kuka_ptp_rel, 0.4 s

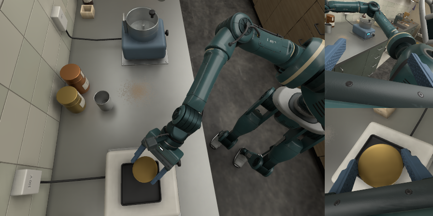R joints -53 132 41 75 -87 33 34, 683 -407 210, 76 -5 -65, -7 -100 -1, 76. L joints 60 35 -7 114 -47 78 -12, 317 116 427, -22 -97 -7, -97 22 8, 110. Torso joints 402. Camera 697 -363 771, -33 -22 -92, -64 77 5

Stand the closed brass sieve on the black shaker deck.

R: PTP_REL {A1 -7.83, A2 5.99, A3 2.31, A4 -10.36, A5 5.36, A6 -2.14, A7 -4.07}
R: GRIP(66.3)
L: PTP_REL {A1 0.01, A2 0.03, A3 0.01, A4 0.06, A5 0.00, A6 -0.03, A7 0.04}
